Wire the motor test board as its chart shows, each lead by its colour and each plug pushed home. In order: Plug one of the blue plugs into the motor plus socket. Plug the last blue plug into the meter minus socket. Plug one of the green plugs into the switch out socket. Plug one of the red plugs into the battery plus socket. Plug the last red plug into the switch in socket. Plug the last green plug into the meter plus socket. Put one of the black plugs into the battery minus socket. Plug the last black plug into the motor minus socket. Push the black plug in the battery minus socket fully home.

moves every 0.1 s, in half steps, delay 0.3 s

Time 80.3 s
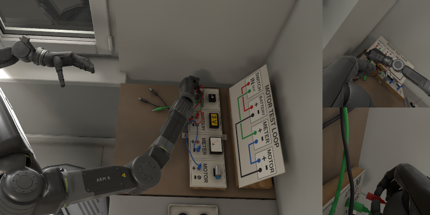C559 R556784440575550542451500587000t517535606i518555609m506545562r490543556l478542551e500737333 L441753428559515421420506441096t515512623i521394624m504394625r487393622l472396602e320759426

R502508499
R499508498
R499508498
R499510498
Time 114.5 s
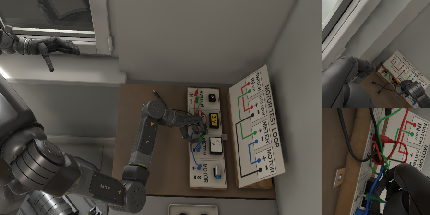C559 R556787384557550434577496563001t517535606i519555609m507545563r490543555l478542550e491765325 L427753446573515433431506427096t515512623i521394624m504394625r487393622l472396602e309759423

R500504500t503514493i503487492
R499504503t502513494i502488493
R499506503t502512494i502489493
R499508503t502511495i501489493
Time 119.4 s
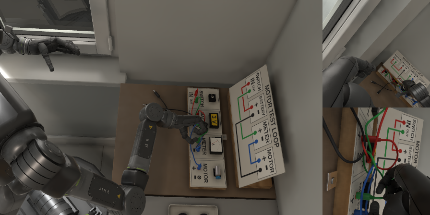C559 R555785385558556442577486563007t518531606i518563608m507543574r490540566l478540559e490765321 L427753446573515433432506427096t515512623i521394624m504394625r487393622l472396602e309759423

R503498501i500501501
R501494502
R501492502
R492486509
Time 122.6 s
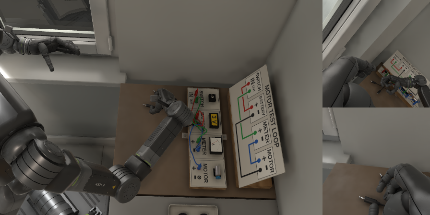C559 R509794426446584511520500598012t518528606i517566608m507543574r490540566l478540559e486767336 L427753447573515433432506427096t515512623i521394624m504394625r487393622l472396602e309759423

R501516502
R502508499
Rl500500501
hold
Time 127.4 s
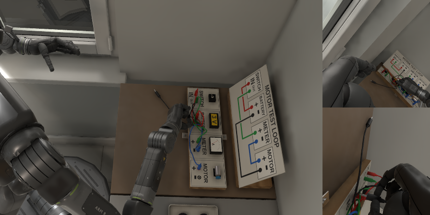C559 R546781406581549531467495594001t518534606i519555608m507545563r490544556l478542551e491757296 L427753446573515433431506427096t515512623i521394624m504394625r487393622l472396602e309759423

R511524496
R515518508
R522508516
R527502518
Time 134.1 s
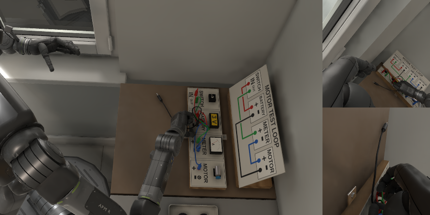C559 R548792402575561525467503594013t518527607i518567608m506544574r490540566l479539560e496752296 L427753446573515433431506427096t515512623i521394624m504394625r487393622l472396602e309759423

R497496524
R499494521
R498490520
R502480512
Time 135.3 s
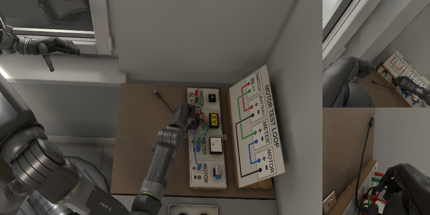C559 R549786407575559530467494594013t518527607i518567608m506544574r490540566l479539560e497752299 L427753446573515433431506427096t515512623i521394624m504394625r487393622l472396602e309759423

R519500500
hold
hold
hold
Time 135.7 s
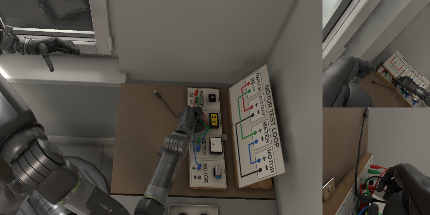C559 R555785406575557535467486593013t518527607i518567608m506544574r490540566l479539560e498749296 L427753446573515433432506427096t515512623i521394624m504394625r487393622l472396602e309759423

R501502497t500502500i500497500
Rt500505500i500495500
R501502497i500495500
Ri501495500
R500500500i501495500
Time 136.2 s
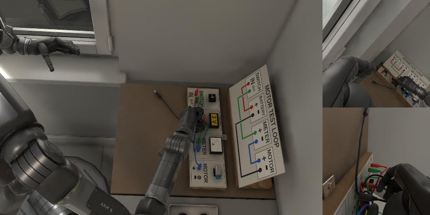C559 R555785405575557535467486593011t518528607i518565608m506544574r490540566l479539560e499748296 L427753446573515433431506427096t515512623i521394624m504394625r487393622l472396602e309759423

Rt500502500i501495500
Rt500503500i500495500
Rt500503500i500495500
Rt500503500i500495500
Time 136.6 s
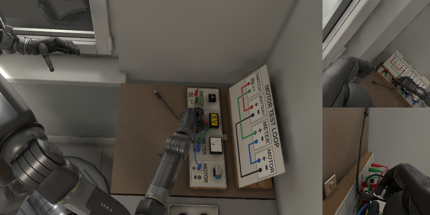C559 R555785405575557535467486593003t518533607i519558608m507544574r490540566l479539560e499748296 L427753446573515433431506427096t515512623i521394624m504394625r487393622l472396602e309759423

Rt500499499i500499499
Rt500504497i501495497m500500499r500500499l500500499
Rt501509495i502492495m500500497r500500497l500500497
R501502502t501511494i502490494m500500497l501500497
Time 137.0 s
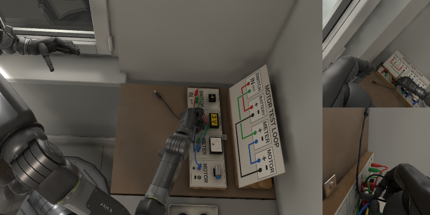C559 R555785405575557535467486593000t517535608i519554609m507544574r490540566l479539560e499748296 L427753446573515433431506427096t515512623i521394624m504394625r487393622l472396602e309759423

R503508501m500500497r500500497
R502512499m500500497r500500497l501501497
R501516497t502509495i500490494m500500497r500500497
R499516498m500500497r500500497l500500498
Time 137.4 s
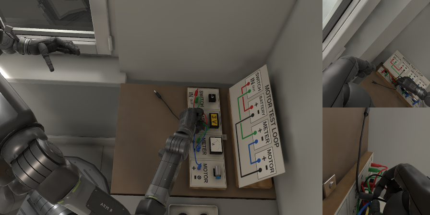C559 R555785405575556535467486593000t517535607i520554608m507544571r490540564l479539557e499748296 L427753446573515433431506427096t515512623i521394624m504394625r487393622l472396602e309759423

R499514498499502503500m500500497r500500497l500500498
hold
Ri500491495m500500497r500501498l500501498
hold
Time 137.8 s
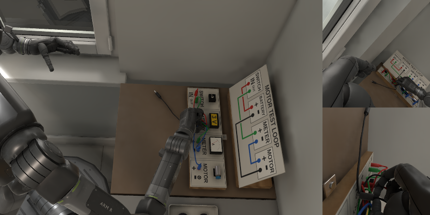C559 R556785406575556535467486593000t516537605i521553608m507544567r490540560l479540554e499748296 L427753446573515433432506427096t515512623i521394624m504394625r487393622l472396602e309759423

hold
Rm500501498r500501499l500501499
Rm500501499
R501504502t503503499i501497498m500500502r500500501l500500501
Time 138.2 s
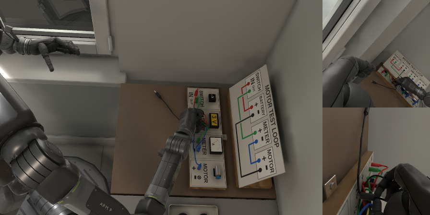C559 R556786405575556535468485593000t515537605i519552607m507544564r490541558l479541552e499749296 L427753446573515433432506427096t515512623i521394624m504394625r487393622l472396602e309759423

R499498504t502496501i499507500m500499504r500499504l500499503
R499496504t502492502i498513500m500499509r500499508l501498507
R499496504t501491501i498513501m499501507l500499504
R499494503t501493501i499507501m500500502
R494488500t501497500m500500503r499500502l500500502
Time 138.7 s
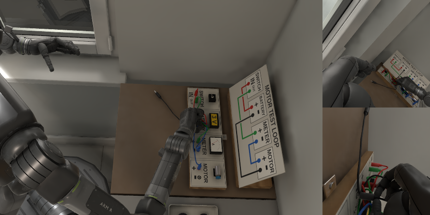C559 R556786405575557534468486594000t516536606i519554607m507544565r491541559l478541553e499749296 L427753446573515433431506427096t515512623i521394624m504394625r487393622l472396602e309759423

R482478495t500500499m500500502
R467466494498504507500t500501500m500500503r500500501
R454462500492520526500
R449460511487534544500l500500501
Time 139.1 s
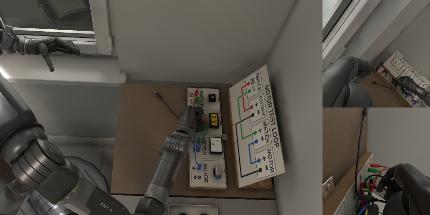C559 R555784406575557534468486594013t518527607i517566608m506544572r490540565l478540557e499749296 L427753446573515433431506427096t515512623i521394624m504394625r487393622l472396602e309759423

R448468521486542555500
R449476531490544558500
R450486542494544559500
R452494547500544559500
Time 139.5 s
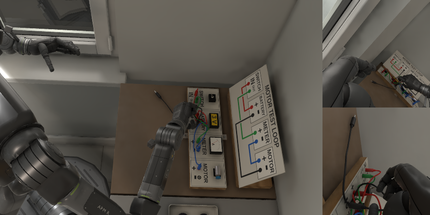C559 R546778405568570523481486597012t518528607i517566608m506544574r490540566l479539559e496754298 L427753446573515433431506427096t515512623i521394624m504394625r487393622l472396602e309759423

R454502551505542559500
R456508552509542558500
R459514554514542556500
R462522552520542554500
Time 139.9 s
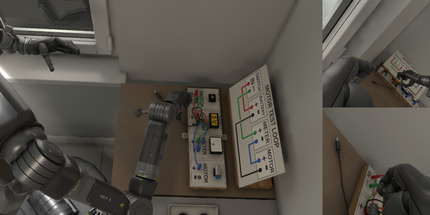C559 R535776411539592503516490598012t518528607i517566608m506544574r490540566l478539560e495760316 L427753447573515433432506427096t515512623i521394624m504394625r487393622l472396602e309759423

R466528549524542553500
R470532543527542550500
R472536537532544546500
R476538529535542543500
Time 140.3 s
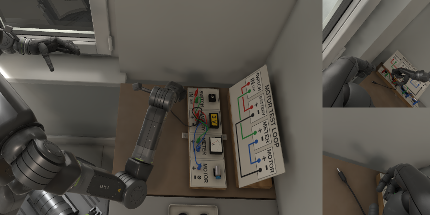C559 R525779422500600506547495588012t518528607i517566608m506544574r490540566l478539560e490765331 L427753447573515433432506427096t515512623i521394624m504394625r487393622l472396602e309759423

R483534518530534534500e449530492
R490526509523524524500e472518480
R499512503512512511500e490508482
Re495502491
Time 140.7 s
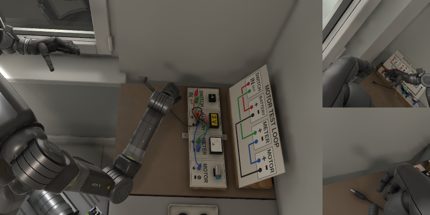C559 R517785431472591530572499570012t518528607i517566608m506544574r490540566l478539560e478772336 L427753447573515433431506427096t515512623i521394624m504394625r487393622l472396602e309759423

hold
R500500500500500500500
R500502500
R501506510
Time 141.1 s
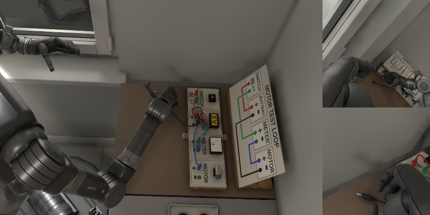C559 R516788433467584543579500561012t518528607i517566608m506544574r490540566l478539560e474774333 L427753447573515433432506427096t515512623i521394624m504394625r487393622l472396602e309759423

R504516524500502500500e506496513
R505532534e516492510
R505548534e509494510
R504550524500502500500e499500509
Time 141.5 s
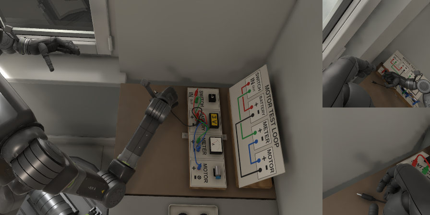C559 R516789433467584543579500561012t518528607i517566608m506544574r490540566l478539560e474774334 L427753447573515433431506427096t515512623i521394624m504394625r487393622l472396602e309759423

R502542512
R501528504
R500518500
R500510500
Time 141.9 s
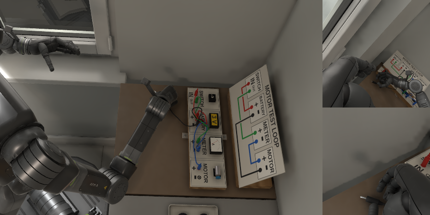C559 R516797439467584543580500560012t518528607i517566608m506544574r490540566l478539560e476773336 L427753447573515433432506427096t515512623i521394624m504394625r487393622l472396602e309759423

R502506499
hold
Rt499500500
hold
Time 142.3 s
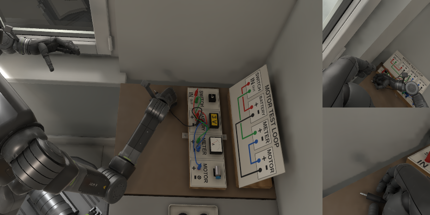C559 R516801440467584544580500560012t518528607i517566608m506544574r490540566l478539560e475774336 L427753447573515433432506427096t515512623i521394624m504394625r487393622l472396602e309759423

Rt499503500i500497500
R500504500t499505500i500495500
hold
R501504502t500503500i501495500
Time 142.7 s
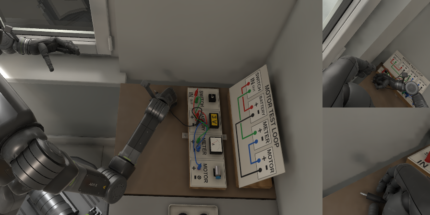C559 R516801440468584544580500560012t518528607i517566608m506544574r490540566l478539560e475774336 L427753446573515433431506427096t515512623i521394624m504394625r487393622l472396602e309759423

R501504502i501495500
Rt500502500i501495500
Rt499502500i500495500
R501504497t500502499i500497498r500500499
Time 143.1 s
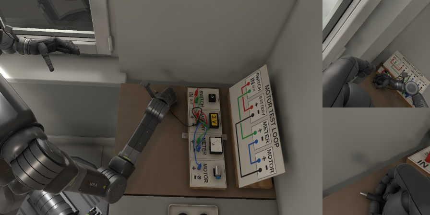C559 R516801440468584544580500560005t518532606i518561608m506544574r490540566l478539560e475774337 L427753447573515433432506427096t515512623i521394624m504394625r487393622l472396602e309759423

R501502497t501509496i502491495m500500497r500500497l501500498
R499494496t501515492i503486491
R497482497t502515492i503485491m500500497r500500497l501500497
R492464496t501513494i502488493m500500497r500500497
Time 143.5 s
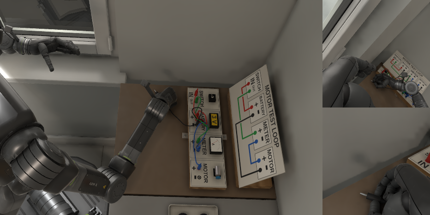C559 R516801440468584544580500560002t518533607i518557608m506544574r490540566l478539560e475774337 L427753447573515433432506427096t515512623i521394624m504394625r487393622l472396602e309759423

R488446496t501508496i502492496m500500497r500500497l501500498
R484422489499498498500t501507497i502493497m500500497r500500497l500500498
R480404479494494496500i501492496m500500497r500500497l500500498
R482396466484484489500t501509495i500491494m500500497l500500498
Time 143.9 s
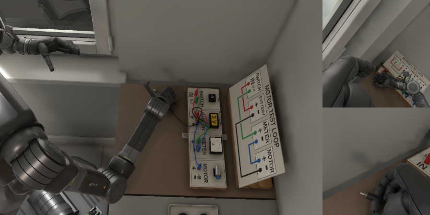C559 R515798440467584544580500560000t518535606i519555608m507544570r490540562l479539557e475774336 L427753447573515433432506427096t515512623i521394624m504394625r487393622l472396602e309759423

R486398456474474479500t501511494i501489493m500500497r500501497l500501498
R491406442470466472500t501512494i502488493m500500497l500501498
R496416430469464468500t502514493i502487492m500501498l500501498
R502430417468464466500t503515491i499486491m500501498r499501499
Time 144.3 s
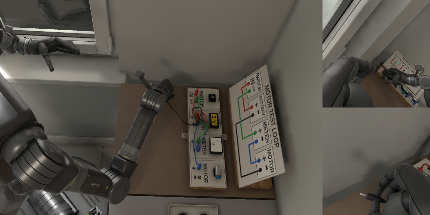C559 R511780436469587538577500563000t518535606i519556608m507544566r490540559l479540554e479772336 L427753447573515433431506427096t515512623i521394624m504394625r487393622l472396602e309759423

R506440410469464464500l500501499
R512456403473462463500r499502499
R519468399477462461500
R526480395479464461500
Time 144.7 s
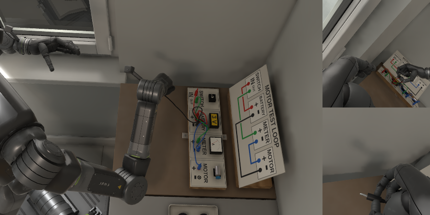C559 R511764421484598514561499579000t517535606i519555608m507545563r490541557l478541552e493763332 L427753447573515433431506427096t515512623i521394624m504394625r487393622l472396602e309759423

R528490394481466460500
R533502396484466459500
R536512398487466460500t501511495i502490494
R537518408489468461500t501507496i502493496
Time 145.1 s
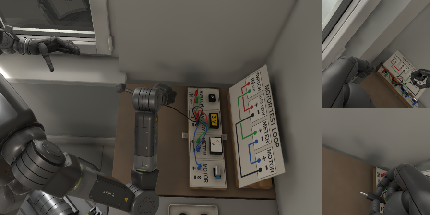C559 R515757401510599497539499592000t517535606i519555608m507545562r490543556l478542551e501754317 L427753447573515433431506427096t515512623i521394624m504394625r487393622l472396602e309759423

R538522416493472465500e461428363
R537526427495474466500i501493496
R538530437498474467500e439456404
R538534443498474469500e421502431
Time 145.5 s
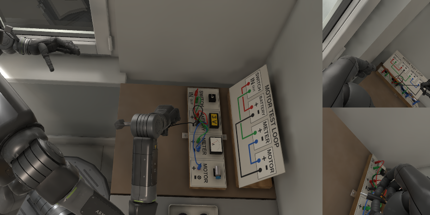C559 R524758380539592494516499599000t517535606i519555608m507545562r490543556l478542551e498745289 L427753446573515433431506427096t515512623i521394624m504394625r487393622l472396602e309759423

R547546438501472464500e405518441
R555556431503468459500e416486437
R561564436505468456500t501507497e450452445
R562564450505470458500e498424463
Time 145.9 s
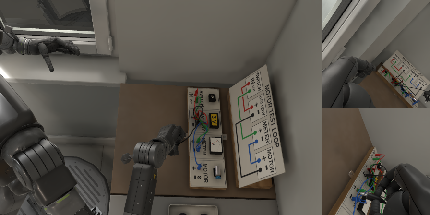C559 R532764367560580502497499600001t517535606i519555608m507545562r490543556l478542551e486736269 L427753446573515433432506427096t515512623i521394624m504394625r487393622l472396602e309759423

R556560467508474466500e538416488
R552556479507482477500
R544544488504490486500
R530530496t501509495i502492495
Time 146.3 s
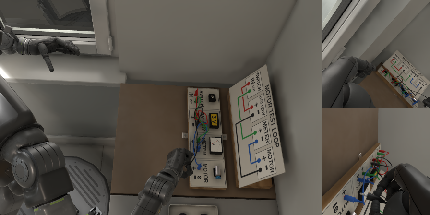C559 R544775355577560520476500597001t517534606i519555608m507545562r490543556l478542551e477729258 L427752446573515433432506427096t515512623i521394624m504394625r487393622l472396602e309759424

R517518501t501507496i502493496
R507508502i501493496
hold
hold
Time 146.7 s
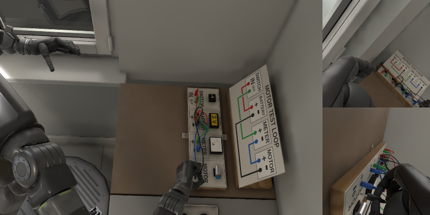C559 R554784352582550529467500594001t517534606i519555608m507545562r490543556l478542551e488717261 L428753446573515433432506427096t515512623i521394624m504394625r487393622l472396602e309759424

hold
R503500503503500501500
R506502504507500502500
R506504506507500502500
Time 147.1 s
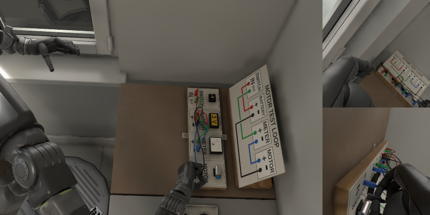C559 R554785352582550529467500594001t517534606i519555608m507545562r490543556l478542551e489717262 L427753446573515433431506427096t515512623i521394624m504394625r487393622l472396602e309759424

R506504506507500502500
hold
R503504503
R499506503
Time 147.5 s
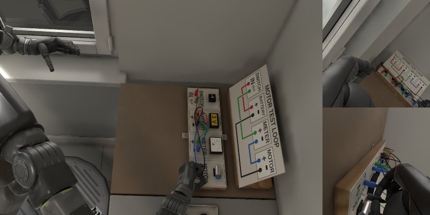C559 R555786353581550530467496594001t517534606i519555608m507545562r490543556l478542551e490716263 L427753446573515433432506427096t515512623i521394624m504394625r487393622l472396602e309759424

R501506502
R501506502
R501506502
hold
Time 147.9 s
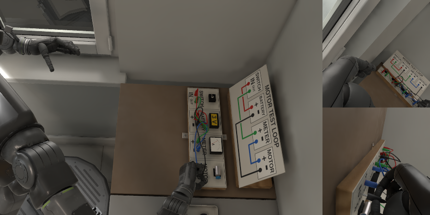C559 R556786353581550531467494594001t517534606i519555608m507545562r490543556l478542551e491717263 L427753446573515433431506427096t515512623i521394624m504394625r487393622l472396602e309759424

hold
Rt502509496i502491495
Rt502511495i502490494
Rt502512494i502488493
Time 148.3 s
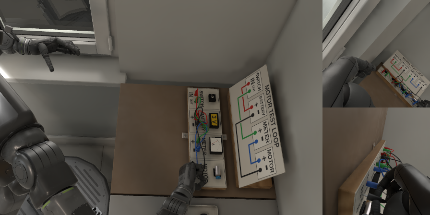C559 R555787353581550532467494594001t517534606i519555608m507545562r490543556l478542551e491717264 L427753446573515433431506427096t515512623i521394624m504394625r487393622l472396602e309759424

R500502500t502513494
R497504499t502512494
R495506497t502511495i500489494
R495508497t502510495
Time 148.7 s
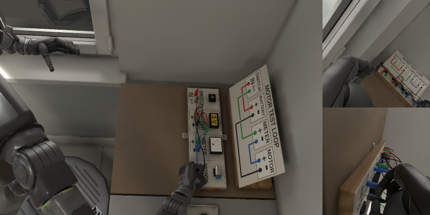C559 R555787353581550532467494594000t517535606i519555608m507545562r490543556l478542551e491717264 L427753446573515433431506427096t515512623i521394624m504394625r487393622l472396602e309759424

Rt502509495i499490494
hold
Rt502509496i501491495
hold
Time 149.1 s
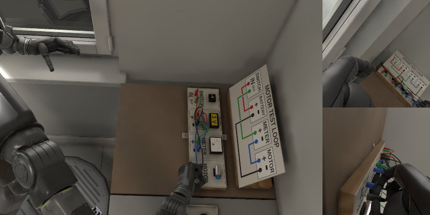C559 R555788353581550532467494594000t517535607i521556609m507545562r490543556l478542551e490718263 L427753446573515433432506427096t515512623i521394624m504394625r487393622l472396602e309759424

Rt502508496
R500504500t502510495i501489494m500500501
R499508498t503517490i502483489m500500502r500500501l500500501
R499512498t505522486i505479485m500500501
